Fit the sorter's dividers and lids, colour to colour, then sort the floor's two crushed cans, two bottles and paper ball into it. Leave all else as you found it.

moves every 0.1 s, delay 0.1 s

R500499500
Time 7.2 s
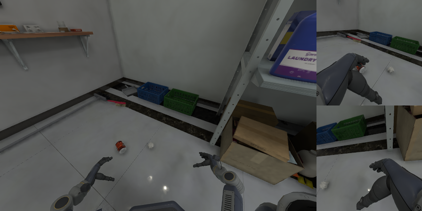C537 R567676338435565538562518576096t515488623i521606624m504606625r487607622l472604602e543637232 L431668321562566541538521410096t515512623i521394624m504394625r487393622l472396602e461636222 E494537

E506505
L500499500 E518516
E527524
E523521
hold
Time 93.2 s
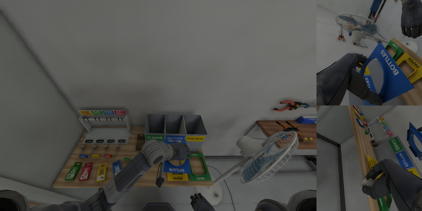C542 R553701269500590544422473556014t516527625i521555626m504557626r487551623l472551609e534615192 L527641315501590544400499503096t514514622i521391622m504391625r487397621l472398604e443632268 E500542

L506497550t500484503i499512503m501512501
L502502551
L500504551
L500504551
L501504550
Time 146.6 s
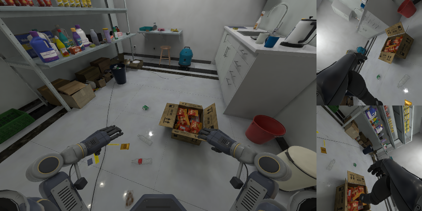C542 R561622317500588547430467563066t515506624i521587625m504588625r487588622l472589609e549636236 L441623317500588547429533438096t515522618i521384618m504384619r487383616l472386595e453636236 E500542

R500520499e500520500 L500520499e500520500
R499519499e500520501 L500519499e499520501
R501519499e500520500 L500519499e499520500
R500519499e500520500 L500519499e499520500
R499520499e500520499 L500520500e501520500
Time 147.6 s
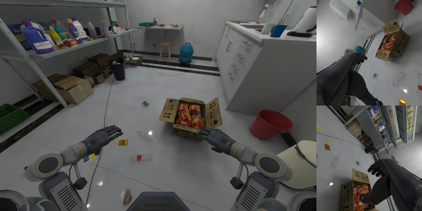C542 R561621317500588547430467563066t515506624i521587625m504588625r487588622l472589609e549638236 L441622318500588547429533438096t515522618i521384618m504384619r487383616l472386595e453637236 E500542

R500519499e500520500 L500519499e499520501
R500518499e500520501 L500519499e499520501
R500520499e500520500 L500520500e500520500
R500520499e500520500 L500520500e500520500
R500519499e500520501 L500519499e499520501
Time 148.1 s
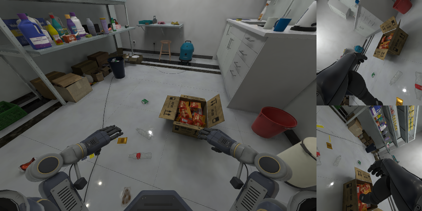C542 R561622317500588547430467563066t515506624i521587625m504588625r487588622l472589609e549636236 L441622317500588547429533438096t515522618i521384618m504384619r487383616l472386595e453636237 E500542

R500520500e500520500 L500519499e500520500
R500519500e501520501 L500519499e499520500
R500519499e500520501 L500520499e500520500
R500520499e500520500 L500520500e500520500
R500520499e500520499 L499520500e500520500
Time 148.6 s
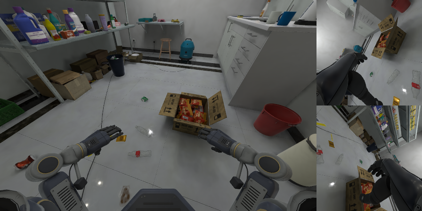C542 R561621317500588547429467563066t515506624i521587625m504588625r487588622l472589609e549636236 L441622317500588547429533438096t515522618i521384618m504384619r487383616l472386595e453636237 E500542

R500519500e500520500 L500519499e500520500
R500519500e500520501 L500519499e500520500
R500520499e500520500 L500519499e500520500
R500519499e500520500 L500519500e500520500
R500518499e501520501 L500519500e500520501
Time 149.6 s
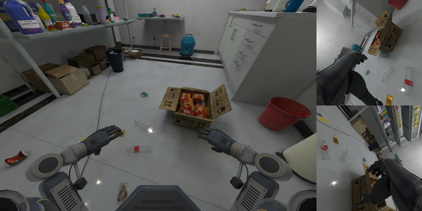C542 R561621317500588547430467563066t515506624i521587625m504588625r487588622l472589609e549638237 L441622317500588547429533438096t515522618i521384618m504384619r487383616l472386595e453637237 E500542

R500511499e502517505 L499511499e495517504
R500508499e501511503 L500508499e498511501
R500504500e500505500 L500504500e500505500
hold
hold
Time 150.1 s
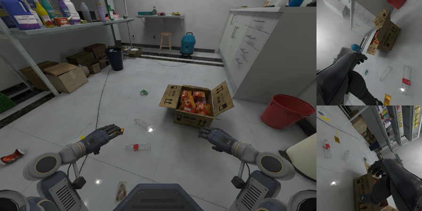C542 R561620317500588547430467563066t515506624i521587625m504588625r487588622l472589609e550637238 L441620317500588547429533438096t515522618i521384618m504384619r487383616l472386595e452637238 E500542

L504510504500497500500t500499501i500503502m500502502r500504502l500503502
L508521510499493500500t500491505i500512506m500510506r500512505l500510507
L511531515498490501500t500489506i500513507m500512506r500513505l500510507
L513537518499488501500i500512505m500512504r500511503l500510506
L515541520499487501500t500489503i500510502m500511501r500508501l501508505
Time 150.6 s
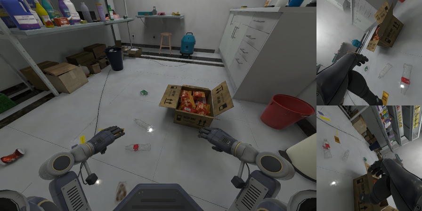C542 R561620317500588547430467563066t515506624i521587625m504588625r487588622l472589609e550637238 L443629322495589545435531431096t515516621i521393623m504392624r487393620l472394601e457635231 E500542

L516543521498486501500t500495501i500499500m500501500l501504502e513492478
L517544522499486501500t500490502i500501500m500501500
L517544523499485501500t500499500i500502500m500502500r500502500l500498499
L517544522499485501500t500496501i500503501m500501500l500501501
L516543523499486501500t500490501i500504501m500503500
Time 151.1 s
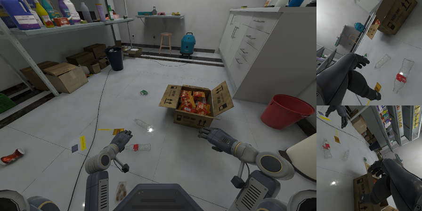C542 R561620317500588547430467563066t515506624i521587625m504588625r487588622l472589609e549637238 L453655335481591537457527414088t515504625i521402626m504401625r487401621l472400605e462632221 E500542

L516543523499486501500t500498500i500501500m500501500l500499500e499504514
L516542522499486501500t500493501i500505500m500503500l500501500e499505518
L513533518500489501500t500506499i500499499m500501500e496505518
L509524514500492501500t500499500i500499500m500501500e492505516
L508520512500493500500t500506499i500498499
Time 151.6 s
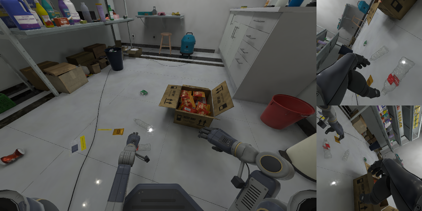C542 R561620317500588547430467563066t515506624i521587625m504588625r487588622l472589609e549637238 L460676345471591530478524405081t515499626i521405626m504403625r487402621l473405607e460635229 E500542

L508520511499493500500e464507524
L506521507498494500500e440505532
L503519506499495500500
L506513509501495500500
L505512509500495500500
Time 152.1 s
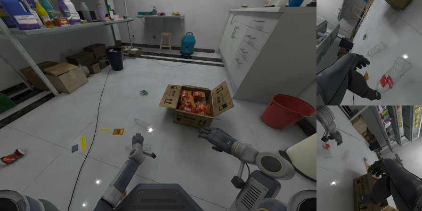C542 R561620317500588547430467563066t515506624i521587625m504588625r487588622l472589609e550637238 L463686350468591525487522403085t515503625i521403625m504403625r487402621l473406607e439636243 E500542

L506513508499495499500
L506515508499494500500
L507520510499493500500
L508520511500494500500
L505511507500497500500
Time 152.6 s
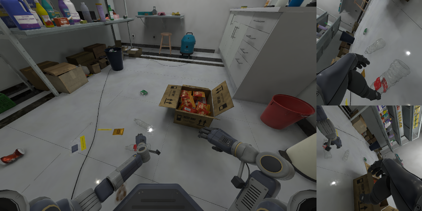C542 R561620317500588547430467563066t515506624i521587625m504588625r487588622l472589609e549637238 L467697355464591519500521402085t515503625i521403625m504403625r487402621l473406607e434632265 E500542

L502502502500499500500
hold
hold
L498509500
L496519502
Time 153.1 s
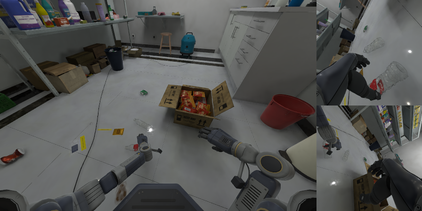C542 R561620317500588547430467563066t515506624i521587625m504588625r487588622l472589609e549637238 L468698356464591519502521402085t515503625i521403625m504403625r487402621l473406607e434632266 E500542

L495525503
L495527503
L496524502
L496519502
L497516501
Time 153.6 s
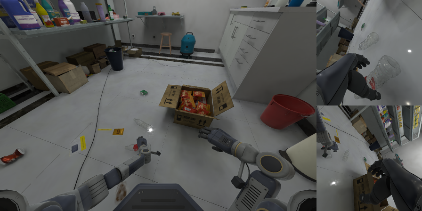C542 R561620317500588547430467563066t515506624i521587625m504588625r487588622l472589609e549637238 L465711358464591519501521402085t515503625i521403625m504403625r487402621l473406607e438630272 E500542

L498513501
L499507501
hold
L499501499500500499500t501499500
hold
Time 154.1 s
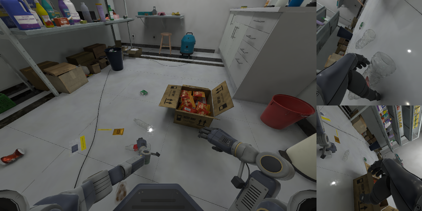C542 R561620317500588547430467563066t515506624i521587625m504588625r487588622l472589609e549637238 L464717359464591519501520402086t514504625i521403625m504403625r487402621l473406607e441629275 E500542

Lt502498500
Lt502496500i500505500m500504500r500505500l499505502
L499500499t501495500i500506500m500505500r500506500l499506502
L499499499t501494500i500506500r500506500l500506502
Lt501493500i500506500m500505500r500506500l500503500
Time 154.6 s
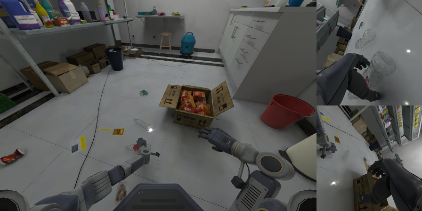C542 R561620317500588547430467563066t515506624i521587625m504588625r487588622l472589609e549637238 L464717358465592518502520402080t514502624i521408625m504407625r488407621l473413610e440629275 E500542

Lt501494500i500506500m500505500r500506500
Lt500494500i500506500m500505500r500506500l499499499
Lt500494500i500506500m500505500r500506500l499498498
Lt500494500i500506500m500505500r500505500l499497498
Lt500494500i500505500m500505500r500505500l499497498
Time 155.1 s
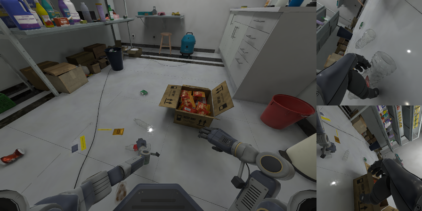C542 R561620317500588547430467563066t515506624i521587625m504588625r487588622l472589609e549637238 L464717358465592519501520402062t515492624i521417625m504414625r488416621l473416610e440629274 E500542

Lt500494500i500505500m500505500r500505500l500494499
Lt500495500i500505500m500505500r500505500
Lt500495500i500505500m500505500r500505500l500497500
Lt500501500i500501500m500505500r500499500
Li500499500m500502500
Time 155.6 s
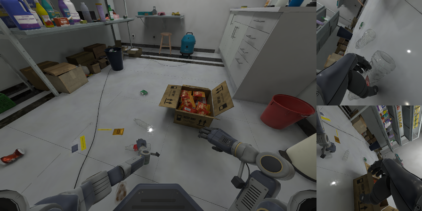C542 R561620317500588547430467563066t515506624i521587625m504588625r487588622l472589609e549637238 L464717358465592519501520402050t515487624i521424625m504421626r487422621l472410609e440629274 E500542

Lt500494500i500502500r500501500
Lt500487499i500505499m500501499r500501500
Lt501483498i500508499m500503499r500502500
L500498500t500486499m500504499r500502500
R498498500 L500490500t500487499i500509499m500507499
R497496502501501500500 L500479499r500503500e488502492
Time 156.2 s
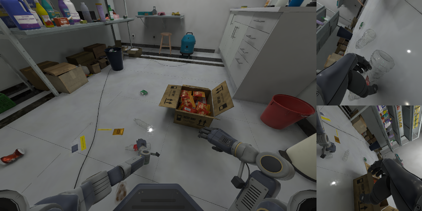C542 R561620317500588547430467563066t515506624i521587625m504588625r487588622l472589609e549637238 L464716358465592519501520402046t516483624i521424625m504421625r487421621l472410609e440629274 E500542

R497494503 L500467499
R496493503501501501500 L499457499
R495492503 L498452497501502500500
R495491503501501501500 L498449495502504500500
R495490504502502501500 L497449491503507500500e495508465
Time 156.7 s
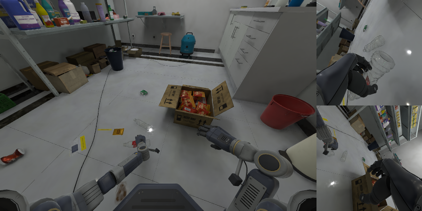C542 R559617319500588548431465563066t515506624i521587625m504588625r487588622l472589609e550637240 L464697357465592520500521402044t516483624i521426625m504423626r487422622l472410609e433632264 E500542

R494490505502502501500 L496450487503509500500
R493489506 L497452486503510499500e527510449
R493488506502502501500 L497453487504510499500
R493488506 L496451488505510499500r500503500e568501455
R493487506502502501500 L494449488505510499500e549495472
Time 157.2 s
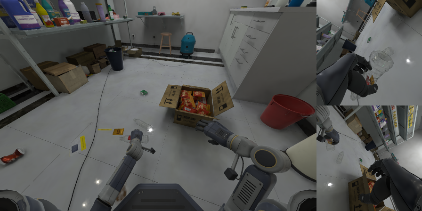C542 R555610322500586551434462565066t515506624i521587625m504588625r487588622l472589609e552637245 L463667351472591532484528405043t516483624i521427625m504423626r487423622l472410609e452636234 E500542

R492486507502502502500 L494451485504510500500e525495482
R492486507502502502500 L494450486504510500500e509497491
R492487507502502501500 L495451486504511500500
R492487506502502501500 L495451486504511500500
R493487506502502501500 L495450486504510499500
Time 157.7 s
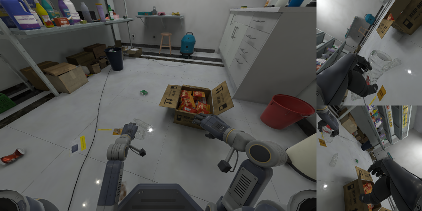C542 R551604326500585553437458566066t515506624i521587625m504588625r487588622l472589609e554636250 L460642345480588543468535412043t516483624i521427625m504423626r487423622l472410609e459635229 E500542

R494488505502502501500 L495450486504510499500
R494489505502502501500 L495450486504510499500
R494490505502502501500 L495450486503510499500
R494491504 L495452487503510499500t499488498i499506499r501503499
R495492504501501501500 L495454487504510499500e447494536
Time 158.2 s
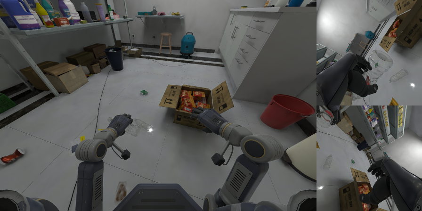C542 R548598330500583556441455567066t515506624i521587625m504588625r487588622l472589609e555635256 L458614337490585552452542423043t516483624i521427625m504423626r487423622l472410609e446637239 E500542

R496492504501501501500 L496459488503508499500e449489533
R496492503501501501500 L496466490502507499500
R497495502 L498477494502505499500
hold
R500499500 L501498500
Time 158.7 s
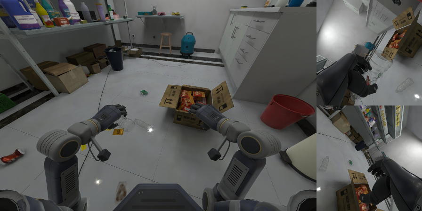C542 R545594332500582557443453567066t515506624i521587625m504588625r487588622l472589609e555634261 L456594332499582558442547433042t516482624i521427625m504423626r488424621l472410609e423632255 E500542

hold
Lt499491499i500508499m501507499
hold
hold
R500500500 L500500500
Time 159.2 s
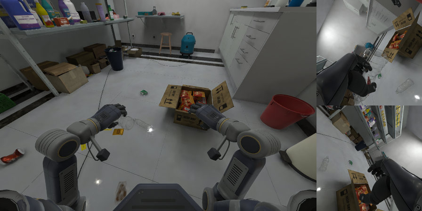C542 R545594332500582557443453567066t515506624i521587625m504588625r487588622l472589609e555634261 L456594332500582558442547433036t514478623i521430625m504425626r488426621l472410609e423631255 E500542

Lt501494500i500504500m500505499
hold
hold
Lt501493499i499504499m500504499
hold
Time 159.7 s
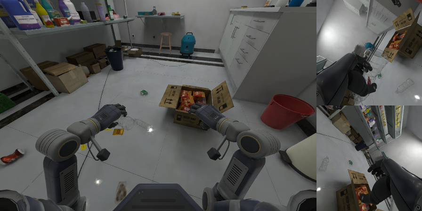C542 R545594332500582557443453567066t515506624i521587625m504588625r487588622l472589609e555634261 L456594332500582558442547433038t514480624i521429626m504425626r488426621l472410609e423631255 E500542

B503504501
B509511502
R500500500 B515520503
B520527504
B524533505
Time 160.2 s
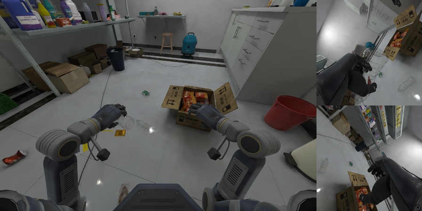C542 R545594332500582557443453567066t515506624i521587625m504588625r487588622l472589609e557634260 L456594332499582558442547433037t515479624i521429625m504425626r488426621l472410609e424631254 E500542

B529538505
B532543506
L499500500 B535548507
B538551508
B540553508
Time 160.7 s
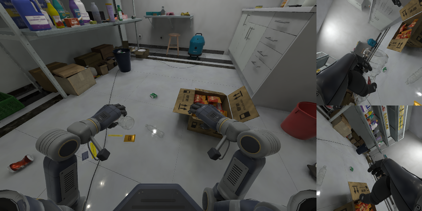C542 R546594332500582557443453567066t515506624i521587625m504588625r487588622l472589609e558634259 L456594332500582558442547433037t515479624i521429625m504425626r488426621l472410609e426631253 E500542

B540554508
B540554508
B539553508
B538551508
B535547507
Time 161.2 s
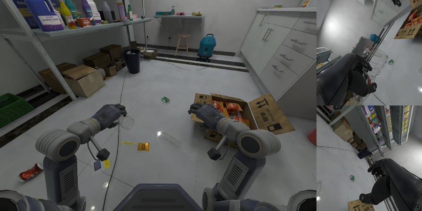C542 R546594332500582557443453567066t515506624i521587625m504588625r487588622l472589609e558634259 L456594332500582558442547433037t515479624i521429625m504425626r488426621l472410609e426631253 E500542

B532543506
L501499499500500500500 B529538506
B525533505
B519527504
B514519503
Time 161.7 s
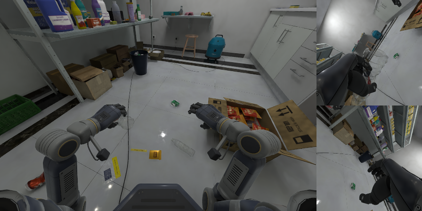C542 R546594332500582557443453567066t515506624i521587625m504588625r487588622l472589609e557634260 L456594332500582558442547433037t515479624i521429625m504425626r488426621l472410609e425631254 E500542

B509512502
R501500500
B503505494
B506513482
B511523469
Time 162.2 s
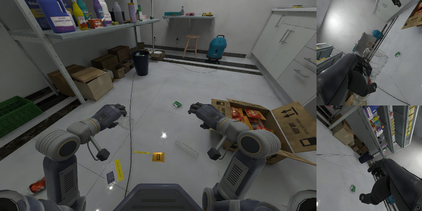C542 R545594332500582557443453567066t515506624i521587625m504588625r487588622l472589609e555634262 L456594332500582558442547433037t515479624i521429625m504425626r488426621l472410609e423631254 E500542

B516532459
B521540449
Lt502494499i500505499 B524546440
B527550433
B529553429
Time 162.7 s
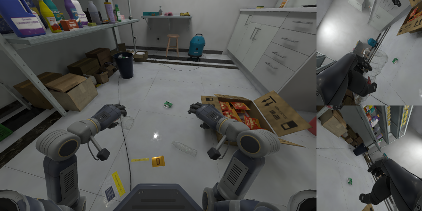C542 R545594332500582557443453567066t515506624i521587625m504588625r487588622l472589609e557634261 L456594332500582558442547433037t516479624i521429625m504425626r488426621l472410609e425631252 E500542

B531555426
B531556425
Lt499494499 B530555427
B528552431
B525547437
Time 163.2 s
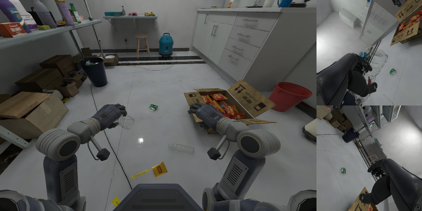C542 R546594332500582557443453567066t515506624i521587625m504588625r487588622l472589609e558634261 L456594332500582558442547433037t516479624i521429625m504426626r488426621l472410609e425631252 E500542

B522542444
B519535453
B514527463
B509519475
B504509488
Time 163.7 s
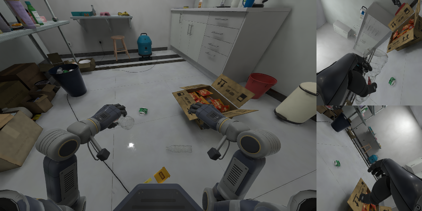C542 R546594332500582557443453567066t515506624i521587625m504588625r487588622l472589609e556634261 L456594332500582557442547433037t516479623i521430625m504426626r488426621l472410609e424631254 E500542

hold
hold
hold
hold
R499511502499502500500t500496500i500504500m500504500r500504500l500504499
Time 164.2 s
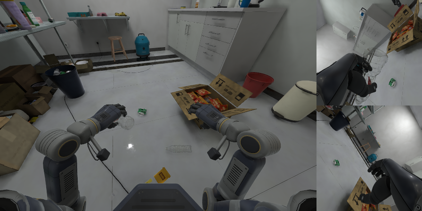C542 R546594332500582557443453567066t515506624i521587625m504588625r487588622l472589609e555634261 L456594332500582558442547433037t516479623i521430625m504426626r488426621l472410609e423631255 E500542

R498524505498505499500t500488500i500512500m500511500r500511500l500508497
R496536507498507499500m500511500r500511500l500508497
R496543508497509499500l500507497
R496548509496510499500t500498500
R495550510497510499500
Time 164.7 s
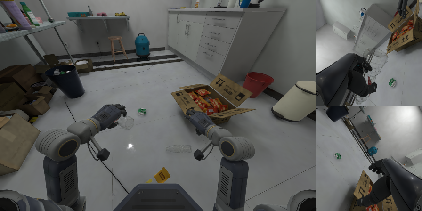C542 R544612336508585552451458576089t515495624i521599625m504599625r487599622l472598606e553637243 L456594332500582558442547433037t516479623i521430625m504426626r488426621l472410609e423631255 E500542

R494552510497510498500
R495552510497510498500
R495551511497510499500
R495551511496510499500 Lt499494500m500505498
R495551511496510499500
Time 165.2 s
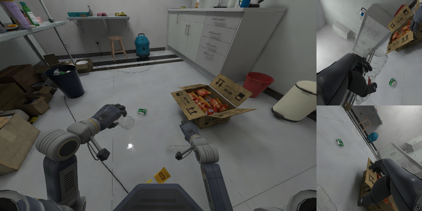C542 R542641341519588544466465587089t515495624i521599625m504599625r487599622l472599605e554635227 L456594332500582558442547433037t516479623i521430625m504426626r488426621l472410609e423631255 E500542

R495551511497510499500
R495550511497510499500
R495550511496510499500
R495551511496510499500
R495551511497510498500
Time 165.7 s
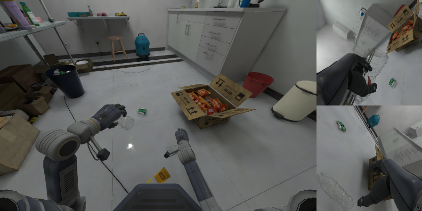C542 R539670347529590532482472594089t515495624i521599625m504599625r487599622l472599605e555636231 L456594332500582558442547433038t515480624i521430625m504426625r488426621l472410609e423631255 E500542

R496549510497510499500
R496546510497510499500
R497539508497508499500
R497530506498506500500
R499517503499504500500 Lt501493499
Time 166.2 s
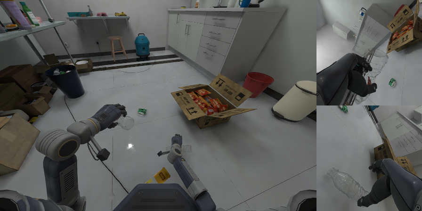C542 R537696352536591520499479598089t515495624i521599625m504599625r487599622l472599605e554637248 L456594332500582558442547433038t515480624i521430625m504426625r488426621l472410609e423631255 E500542

R500505501
hold
hold
R502509500 Lt500491499i500505499
R504520501499499501500 Lt500490499i500506499
